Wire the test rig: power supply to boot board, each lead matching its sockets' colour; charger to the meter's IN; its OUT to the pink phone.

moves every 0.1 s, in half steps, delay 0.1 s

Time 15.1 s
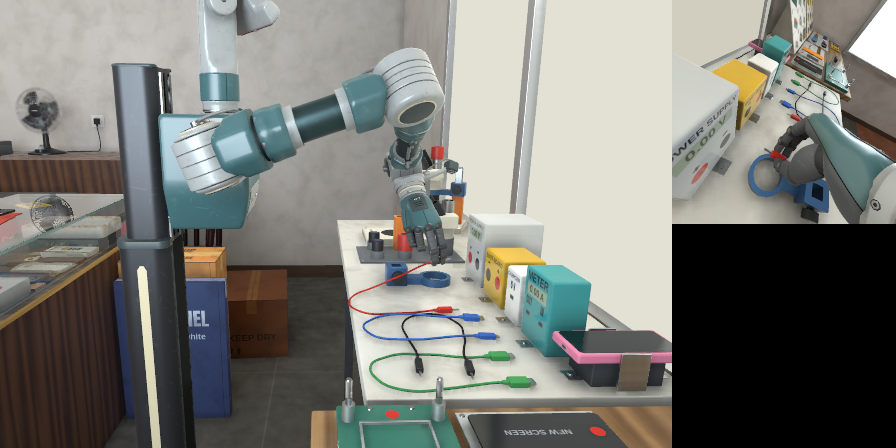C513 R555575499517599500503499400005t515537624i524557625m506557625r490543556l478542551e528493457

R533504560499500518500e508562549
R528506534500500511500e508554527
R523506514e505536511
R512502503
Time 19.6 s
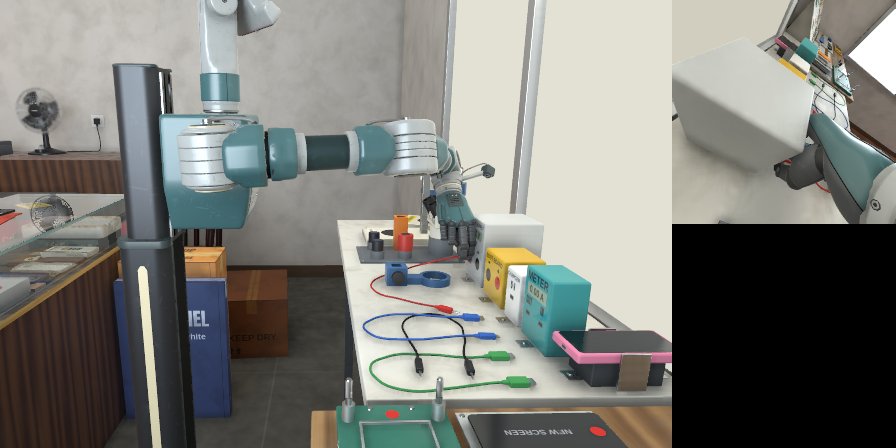C513 R571577511508600500502500400023t514528623i523566625m506566625r490541558l478541553e531515465

R496492500t501502500i501500500m500499500r500500507l501498506
R488476499t501515498i500493499m500493499r500500503l501498503
R480464485500506500500t502528492i499486497m500488496r500501500l501499500
R470466456501518502500t504537484i498481494m500483493r500500497e503462457
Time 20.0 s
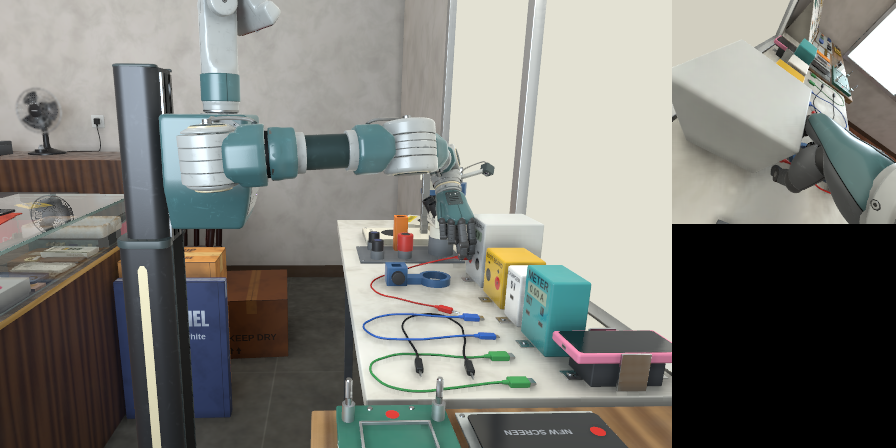C513 R570574511508600500502499400018t515532623i523566625m506565624r490540564l479539558e531512463

R465476430501530502500t499492502i500503501m501503501r500500502l500500502e502452440
R465488415501538502500t498480507i501508503m501509504r500500502l500500502e500450435
R465500410500540504500r500500502e493448435
R467506410500540504500r500500502l500500501e490454432
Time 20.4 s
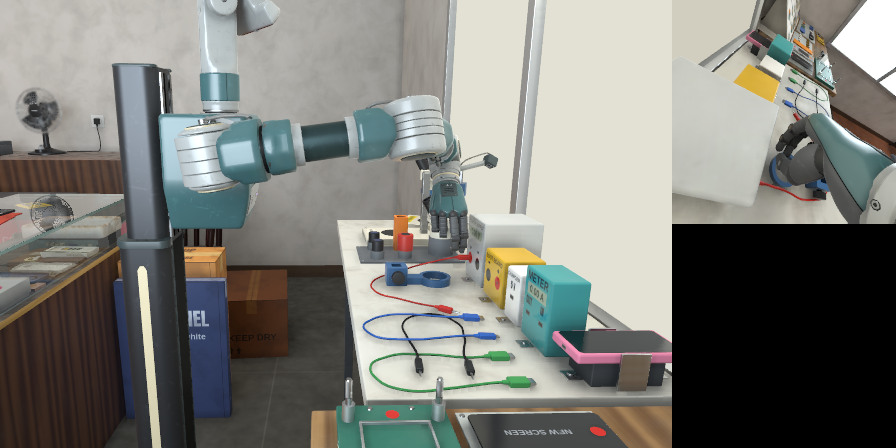C513 R563570496507600499481500402015t515534623i523564625m507564624r490540565l479539559e531502449

R467508410502540504500e489470426
R467510410502540504500e487476425
R467514410502540504500e485484426
R468516411501540502500e484496424
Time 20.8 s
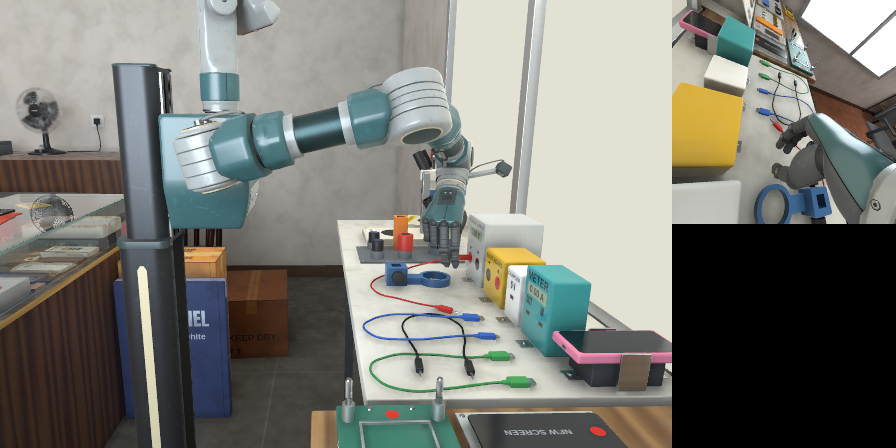C513 R556572477505600498454500411021t515529624i524565625m507565625r490540566l478539560e528496434

R472524421501534502500e485508430
R480534443501522502500
R485536465499510503500
R491530484
